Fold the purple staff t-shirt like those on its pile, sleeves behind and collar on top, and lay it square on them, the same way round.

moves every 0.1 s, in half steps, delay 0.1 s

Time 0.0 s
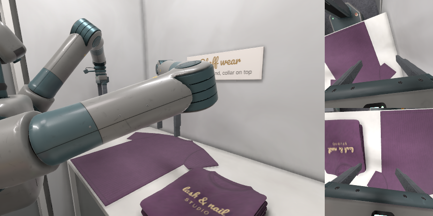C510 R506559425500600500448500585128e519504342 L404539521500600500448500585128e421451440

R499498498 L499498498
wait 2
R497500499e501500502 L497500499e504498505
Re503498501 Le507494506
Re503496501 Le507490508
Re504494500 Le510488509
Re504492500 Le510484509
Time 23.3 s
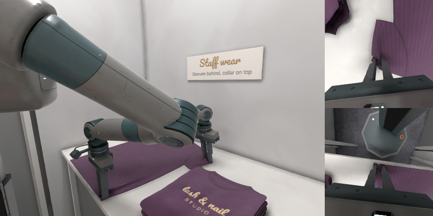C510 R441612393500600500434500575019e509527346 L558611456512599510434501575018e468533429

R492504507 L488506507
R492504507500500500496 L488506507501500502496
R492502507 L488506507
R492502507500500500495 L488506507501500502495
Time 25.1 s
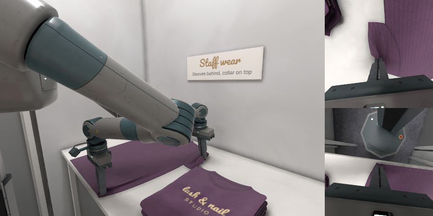C510 R439611396500600500434500575003e508528350 L553608461512599511434500575003e463539429

R492482507 L462446541
R492482507 L460446541502500499500
R490482508 L461446543502500499500
R490482508 L459448544
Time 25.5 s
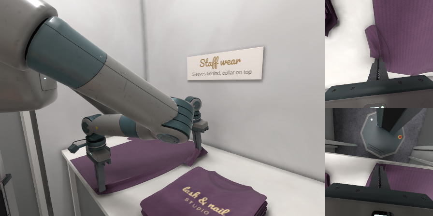C510 R438608397500600500434500575003e507527352 L548600467514598512434500575003e459543430

R488482509 L459448544504500499500
R488484509 L459448544
R488486509499500498500 L457450545503500497500
R488486509 L458450547503500497500
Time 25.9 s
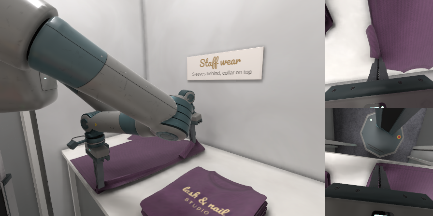C510 R437605399500600500434500575003e507526354 L541592475515598513434500575003e455546432

R487486511 L456452547
R487486511 L457452545503500497500
R487488511 L459454544
R488490509 L463460538504500499500
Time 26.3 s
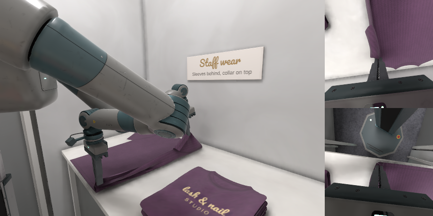C510 R435603401500600500434501575003e505525357 L535584483517598514434500575003e452548436

R490492508 L470466533
R491494506 L475474525
R495494504 L481482518
R496496501 L488488509
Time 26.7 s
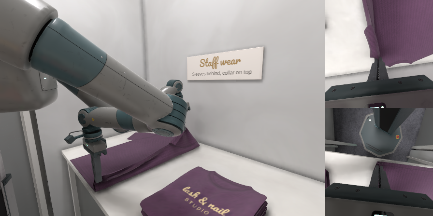C510 R433602403500600500434501575003e504525359 L529578489517597516434500575003e451549440

hold
hold
hold
hold
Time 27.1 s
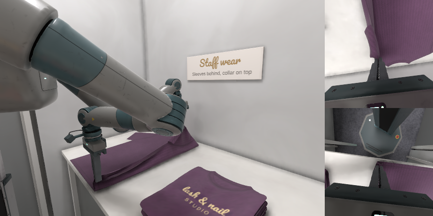C510 R433601403500600500434500575003e504525360 L528577490517597516434500575003e450549441

L499498498501500497500
hold
hold
hold
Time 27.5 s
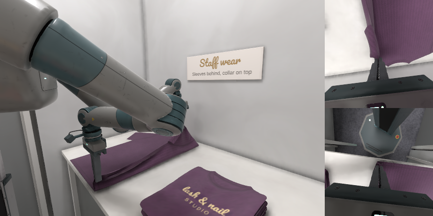C510 R433601403500600500434500575003e504525360 L528577490518597516434500575003e450549441

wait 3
R497500499 L494500502
R496500501 L490502506497500499500
R493502505497500497500 L484508515
R491502506 L478514521495498498500
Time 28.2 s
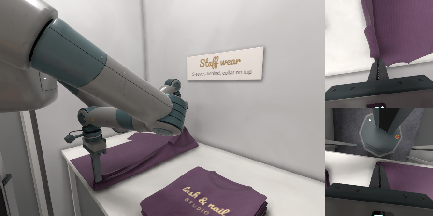C510 R433601403500600500434500575003e504525360 L528577491518597516434500575003e450549441

R490504508494500496500 L472522528495498498500
R488506509493502494500 L466526535494500496500
R487506510493502492500 L463530536494500496500
R487506510493500492500 L461534539491500495500
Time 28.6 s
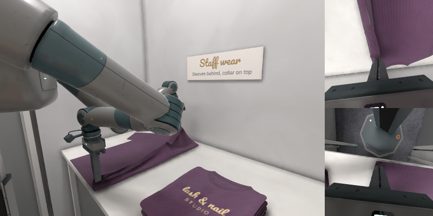C510 R432602405502600497434504575003e501525363 L524581495519597513434503575003e447551443

R488506509493500492500 L460536539491500495500
R490508508493500492500 L461538539491500495500
R491508506493500492500 L463538536491500495500
R491508506493500492500 L463540536491500495500
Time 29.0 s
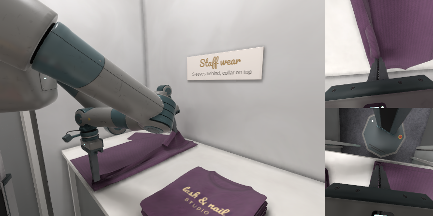C510 R430603407507599492434510575003e497526369 L518587502522597508434509575003e441554447

R491508506493500494500 L464540535490500495500
R491508506493500494500 L464540535490500495500
R493508505493500492500 L464542534490500495500
R495508504491500493500 L465544531489500494500
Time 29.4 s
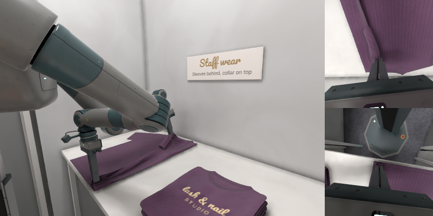C510 R429605408510599488435516574003e493526373 L512594508525597503434515574003e437555451

R495506504493500492500 L465544531489500494500
R494506502493500494500 L467542530489500494500
R496506500493500494500 L473538525490502495500
R496506500494500496500 L478532520492500497500
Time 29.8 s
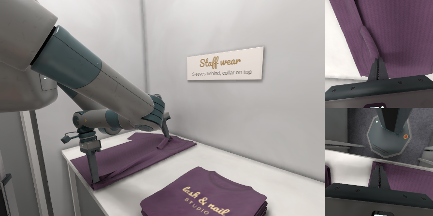C510 R428607409514598484436522573003e489527376 L507602514528596496435522573003e432557455

R497504499496500495500 L482524515495500498500
R499502498497500497500 L487518510497500497500
hold
R499500498
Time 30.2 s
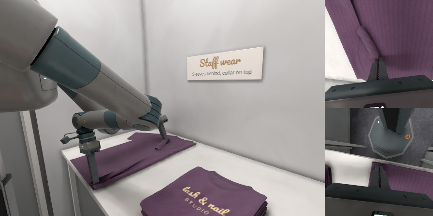C510 R427607409517597481436525573003e487527378 L504607517529595492436526572003e430557458

L497498499500500500500
hold
hold
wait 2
L501496497
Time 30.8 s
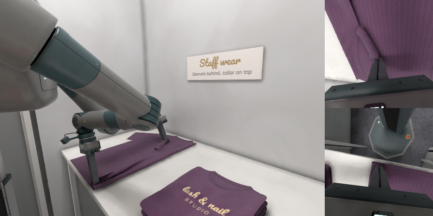C510 R427608409517597481436526573003e486527378 L503607517529595492436526572003e429557458

hold
hold
L501498497
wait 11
R496500500503500501500 L494498502
R493500503505500502500 L488498507
R491500506507500506500 L483498511498500501500
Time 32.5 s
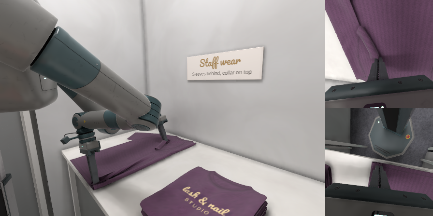C510 R427608410516597481436525573003e486527378 L503607518529595492436526572003e430557458

R490500508507500506500 L484498513
R490502508507500508500 L484498513
R490502508507500506500 L485498512
R493500503506500504500 L488498509
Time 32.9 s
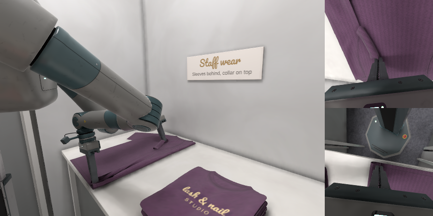C510 R426608411513598485435520574003e487527377 L501608520529595491436526572003e428556460

L493498503
R497500499
R499500498
hold
hold
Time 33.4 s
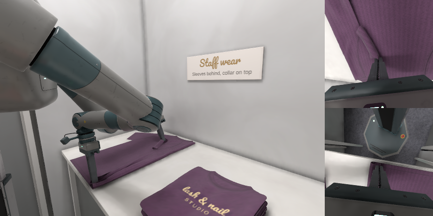C510 R425608412512598487435518574003e488528376 L499608521529595491436526572003e428557461

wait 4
R494500502503500503513 L495498504501502502513
R488498509507500506527 L489496511503502501527
R484498515509500507500 L484496515
R481496518510500509507 L482496515503500501507
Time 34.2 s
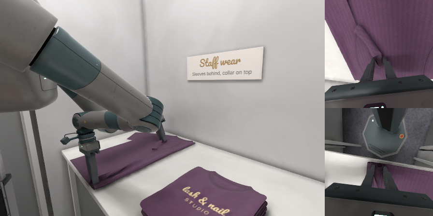C510 R424608413510599489435515574030e488528376 L499608522528596491436525573030e427556462

R478496520509500507500 L482496515503500503500
R476496522507500508508e496508495 L481494518506500504508
R475494525507500508500 L480492521506500504500
R475492525507500508507 L478490521506500504507
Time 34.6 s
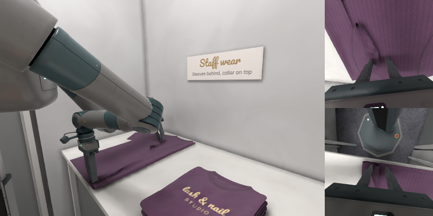C510 R421608416506600494434508575045e488528376 L496607525527596493436523573045e426556463

R477490524509500507500 L476486522506500504500
R476488522509500507504 L478486521506500504504
R479486519509500507500 L478484521507500506500
R483484517509500505500 L479480519507500506500
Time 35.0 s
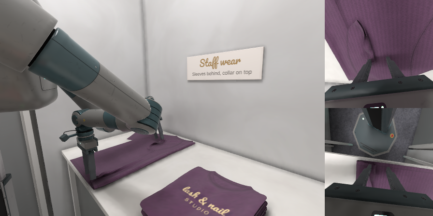C510 R417607421501600498434502575056e487529376 L492606529524597496435519574056e424556465

R489478515507500506500 L479476517507500508500
R491472514507500506500 L478470515510500509500
R492466514507500506500 L475464514510500509500
R495460515507500506500 L475456512510500509500
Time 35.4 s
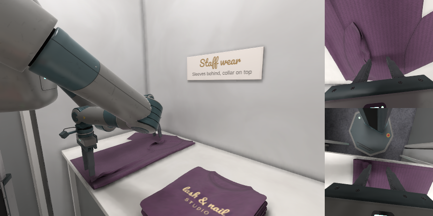C510 R415603423498600502434497575056e487528376 L489602533520598501435513575056e423556467

R498454516507500506500 L473450508510500509500
R500448515506500504500 L472446506510500509500
R503444514506500504500 L470442505510500509500e500496506
R504444511506500504500 L471440503510500509500
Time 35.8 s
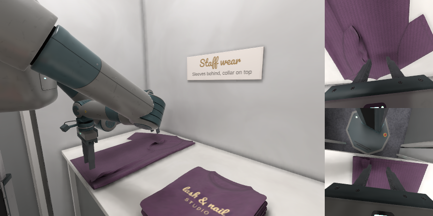C510 R415596426495600506434492575056e489526377 L485595534515599507434505575056e422555469

R502458506 L479454502
hold
hold
hold
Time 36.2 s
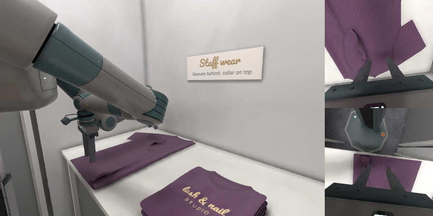C510 R416589428493599508434490575056e492522377 L482588535512599510434500575056e422555469

R499498498
hold
R501498497 L500496496
R502498495 L505496491500502500500 B500500502
R503498492500502500500 L512498487 B501501505
R505500490500504500500e506510487 L519498482500504500500 B502502508
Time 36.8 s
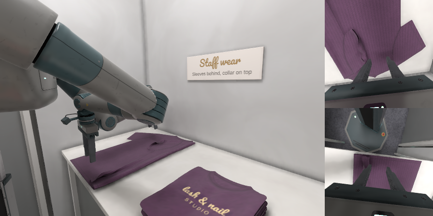C510 R416589428493599508434490574056e492522377 L482588535512599510434500575056e422555469

R506500489500506500500 L525498477500504500500 B503502510
R509500486500506500500 L531498471500506500500 B503503513
R512498482500508500500 L537496464500508500500 B503503515
R513498478500508500500 L542496458500508500500 B503503517
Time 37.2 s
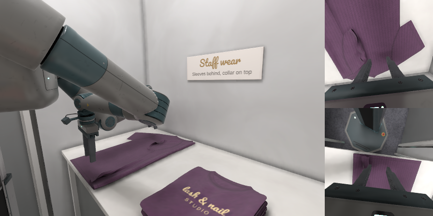C510 R416589428493599508434490574056e493524380 L481588536512599510434500575056e422555470

R512498476500510500500 L548498453502510499500 B504504519
R515498473500510500500 L553498449502510499500 B505504520
R518500474500510500500 L558498450500512500500 B505505521
R519500473500512500500 L561498446500512500500 B505505523
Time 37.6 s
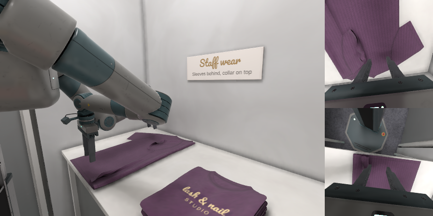C510 R415589428493599508434490574056e495524384 L481588536512599511434500575056e420555470

R519500471500512500500 L564496443500512500500 B505505524
R518498469500512500500 L563496441500512500500 B505504524
R520498469500512500500 L567496440500512500500 B505505524
R520498469500512500500 L565496440500512500500 B505505524
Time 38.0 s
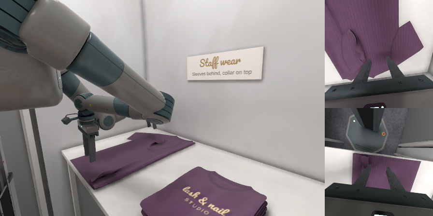C510 R415589429493599508434490574056e498526390 L480588536511599511434500575056e419554471

R519500471500512500500 L565498442499512498500 B505505523
R517500472500512500500 L562498445499512498500 B505505523
R517498472500512500500 L561496446499512498500 B505505522
R517498472500510500500 L555496448500510500500 B505504520
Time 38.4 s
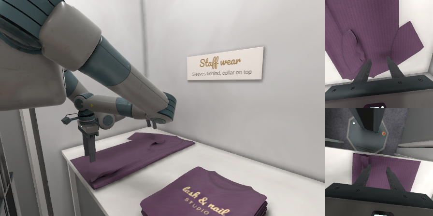C510 R415590429493599508434489574056e500527397 L480588537512599510433500575056e419554472

R516498474500510500500 L552496452500510500500 B504503518
R517498476500508500500 L547498456500508500500 B503503517
R514498480500508500500 L542498460502508499500 B503503515
R509498484502506499500 L536496466500508500500 B503503513
